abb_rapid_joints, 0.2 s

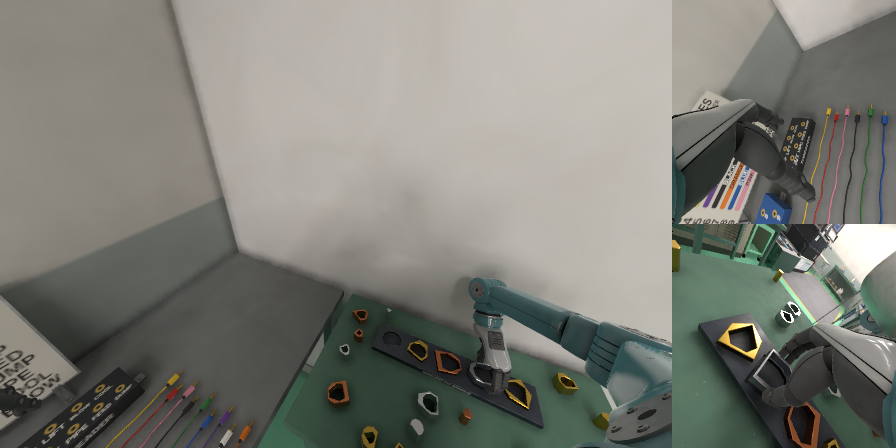R joints 12 61 -25 64 81 -102 -160, 229 -536 47, 0 0 -100, -83 56 0, 53, tips 15 12 125, 23 80 125, 6 79 125. L joints 110 82 -122 129 51 -55 61, 408 341 257, 0 0 -100, -100 0 0, 96, tips 15 12 123, 21 -106 124, 4 -106 125. Torso joints 468. Base. Head -25 30. Camera 108 -38 690, 79 -36 -50, -42 -91 0
T_ROB_R: MoveAbsJ [11.9,61.3,-24.7,63.9,81.4,-102.0,-160.1], vmax, fine, tool0;
T_ROB_R: g_MoveTo 52.5;
T_ROB_R: Set_thumb [15.1,11.8,124.7];
T_ROB_R: Set_index [23.2,79.8,125.4];
T_ROB_R: Set_middle [6.0,78.9,125.4];
T_ROB_L: MoveAbsJ [110.3,82.2,-122.1,129.3,50.5,-55.3,60.7], vmax, fine, tool0;
T_ROB_L: g_MoveTo 96.0;
T_ROB_L: Set_thumb [15.2,12.0,123.1];
T_ROB_L: Set_index [21.2,-105.7,124.2];
T_ROB_L: Set_middle [4.1,-106.2,125.3];
Set_torso [468.0];
Set_base [0.0,0.0,0.0];
Set_head [-24.9,30.0];

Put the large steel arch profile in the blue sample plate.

T_ROB_R: MoveAbsJ [12.5,60.4,-25.3,62.5,80.4,-101.5,-160.9], vmax, fine, tool0;
T_ROB_R: g_MoveTo 37.6;
T_ROB_R: Set_thumb [15.1,34.8,120.7];
T_ROB_R: Set_index [22.4,68.8,124.2];
T_ROB_R: Set_middle [6.0,67.9,122.4];
T_ROB_L: MoveAbsJ [110.3,82.2,-122.1,129.4,50.5,-55.3,60.7], vmax, fine, tool0;
Set_base [-0.1,0.1,0.0];
Set_head [-24.8,30.1];
